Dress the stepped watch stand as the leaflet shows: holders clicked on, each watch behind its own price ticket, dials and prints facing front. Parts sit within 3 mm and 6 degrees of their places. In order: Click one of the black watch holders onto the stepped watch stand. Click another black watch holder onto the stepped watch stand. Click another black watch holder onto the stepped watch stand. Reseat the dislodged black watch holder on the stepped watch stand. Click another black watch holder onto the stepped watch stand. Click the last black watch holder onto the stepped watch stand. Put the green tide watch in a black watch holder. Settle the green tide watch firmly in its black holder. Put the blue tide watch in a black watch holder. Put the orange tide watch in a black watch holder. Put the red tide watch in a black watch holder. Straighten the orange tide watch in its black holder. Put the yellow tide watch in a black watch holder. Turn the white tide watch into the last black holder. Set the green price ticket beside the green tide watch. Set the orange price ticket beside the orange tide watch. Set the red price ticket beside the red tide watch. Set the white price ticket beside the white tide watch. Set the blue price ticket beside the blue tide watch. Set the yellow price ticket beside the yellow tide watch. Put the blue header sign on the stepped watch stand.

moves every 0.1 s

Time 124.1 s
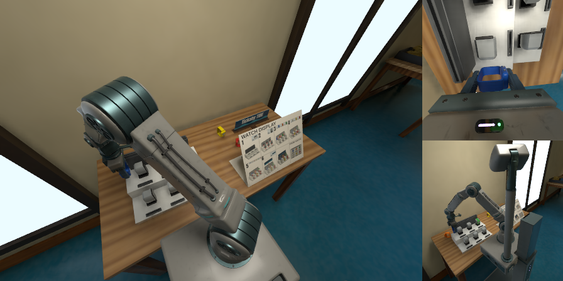C548 R399661340500600500545500410060e459547304

R500515505
R502520504
R503519503
R507513503
R510507505
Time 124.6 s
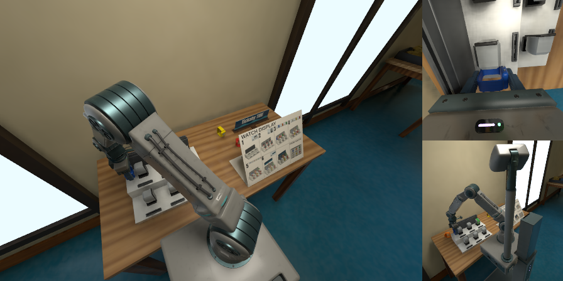C548 R401669342499600500545500410060e456551307

R512502505e507497506
R511500505
R508500503
hold
hold
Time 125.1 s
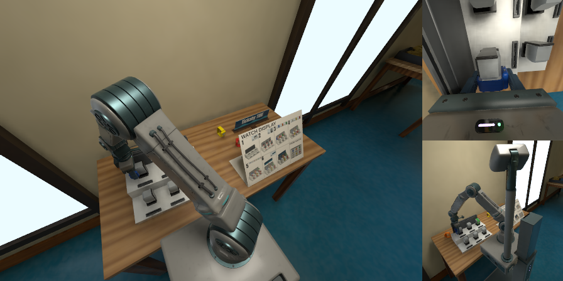C548 R405670343499600500545501410060e459550308

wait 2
R501500501
R503500502
R506500503
R509499504
R511499505
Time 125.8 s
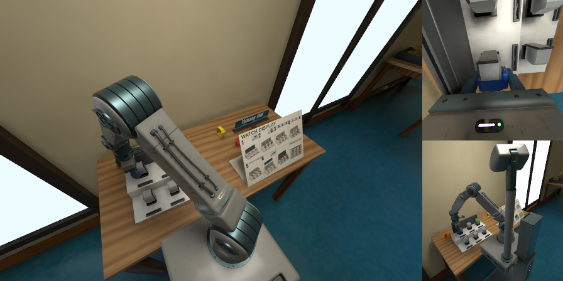C548 R407670345499600500545501410060e460549309

R512500505
R511500505
R509500504
hold
hold
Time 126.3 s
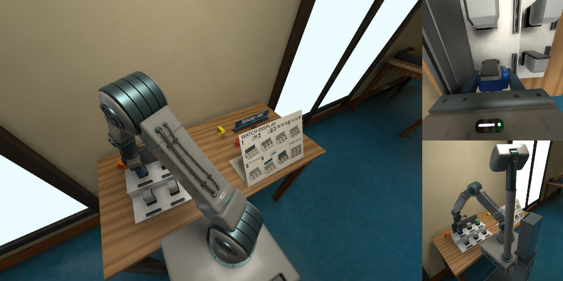C548 R411670347499600500545501410060e462548310

R500500500
hold
R501500500500500500510
R500500500500500500506
hold
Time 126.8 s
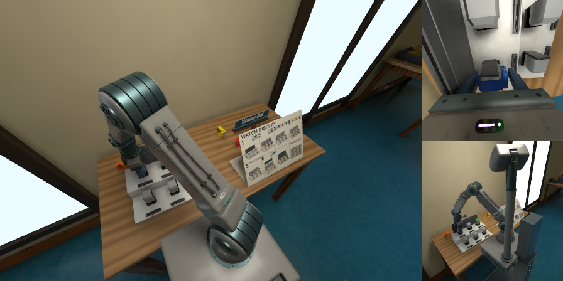C548 R412670347499600500545501410066e462548310

hold
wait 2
R500494500
R500486500
R500472500
R500460500
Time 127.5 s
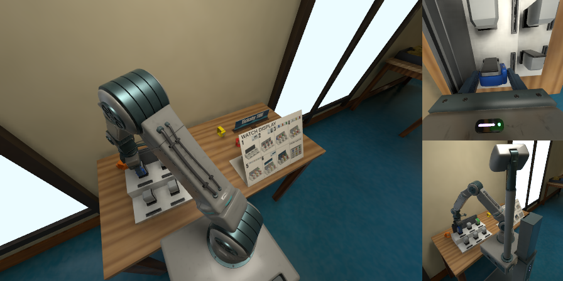C548 R412664347499600500545501410066e464545308

R498449501500499500500
R495446503500496500500
R484455509500490500500
R472469515500483499500
R457487523500475499500
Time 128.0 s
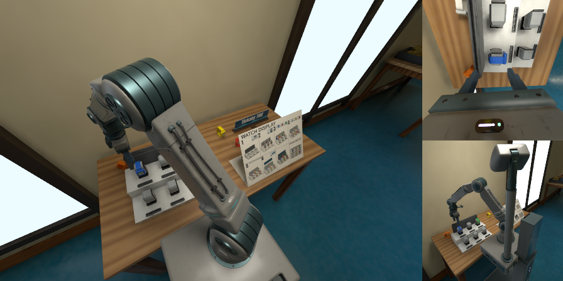C548 R405641350499600501556501417066e469541305

R448499527500469500510
R446511528500467500500
R450518526500470500500
R459531520500475500500
R469543515500481501500
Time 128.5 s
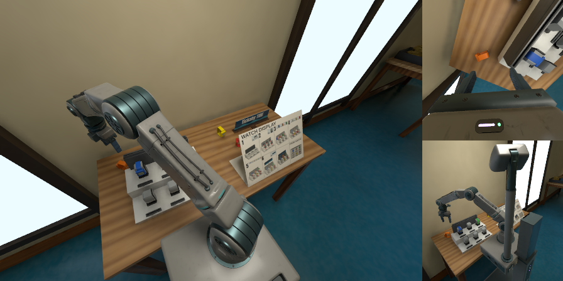C548 R381647362500600500590500455076e453561318

R480555511501487501500
R486560508501492501500
R490557505500495500500
R492547503500496500500
R495531502500497501500
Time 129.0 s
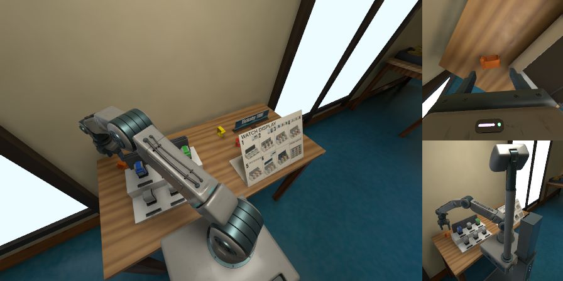C549 R373674365500600500595500470076e443581324

R498518501501498501500
R500507501
hold
R500500500
hold
R500500500
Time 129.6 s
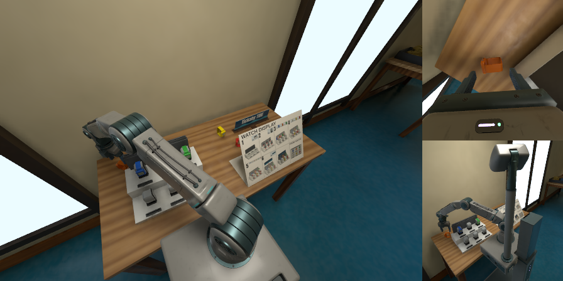C548 R372679366499600501596501471076e442584325

hold
hold
R500508501499498500500
R500518503499496500500
R501527503
R500529502
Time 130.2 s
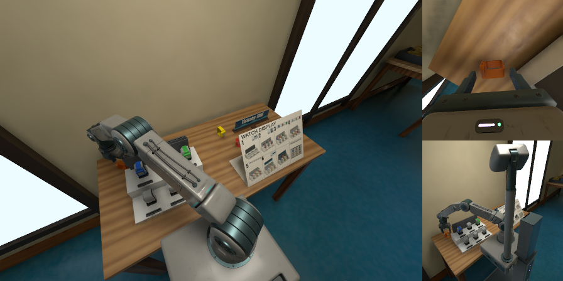C548 R372686367499600500597500475076e441588326

R500527500e498517506
R500523500
R501515500
R500508500
hold
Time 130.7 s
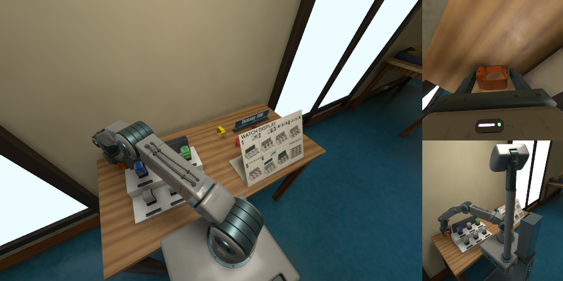C548 R372695367499600500597501475076e440594329

R500501500
hold
R500499499500500500473
hold
R500500500
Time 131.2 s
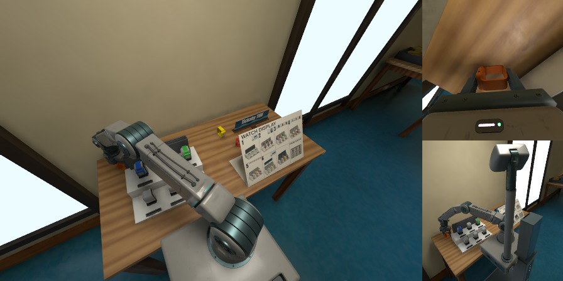C548 R372695367499600500597501475060e440594328

hold
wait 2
R501494501500499500500
R502486501500498500500
R508472503500492500500
R515461505500485500500
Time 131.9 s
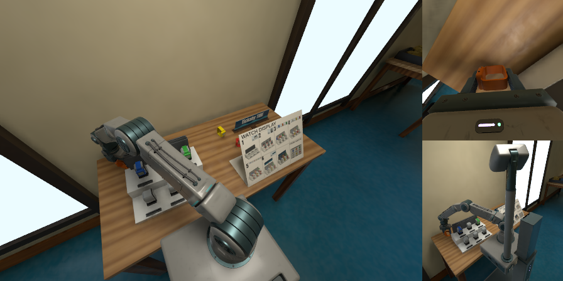C548 R374687368499600500598501482060e442590328

R524450508500476500500
R531445510500468500500
R534442510500463500500
R536441508500461499500
R536442505500460499500
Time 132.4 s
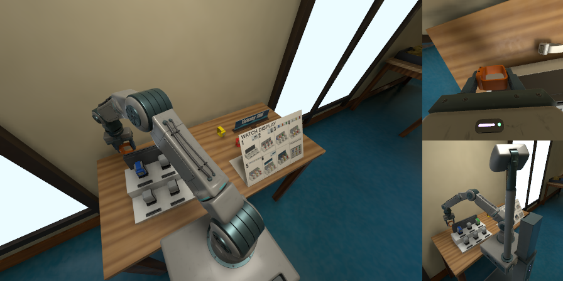C548 R390659372499600501592501540060e457567331

R536444501499459499500
R535451497499459499500
R534461493500459499500
R533474487500458500500
R532485482499457500500
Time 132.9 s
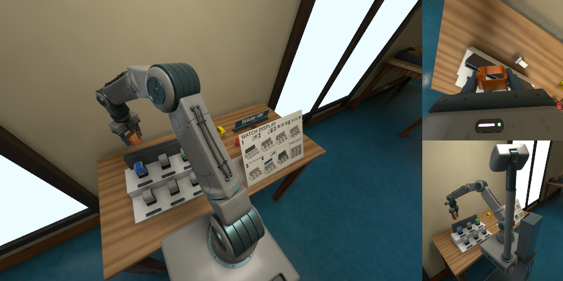C548 R407639369499600500541500591060e477549328

R531492478499457499500e532480494
R529497475500458499500
R527505473500460500500
R524515473500463500500
R519530477500470500500
